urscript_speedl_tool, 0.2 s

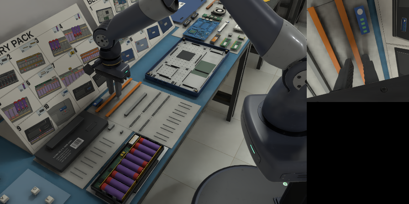R -140 664 780, 0 100 0, -86 0 52, 20. Camera 687, -1 68 74, 100 1 0

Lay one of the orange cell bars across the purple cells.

speedl(in_tool([-0.001, 0.004, 0.003, 0.01, 0.00, 0.00]), a=5)
rq_move(209)
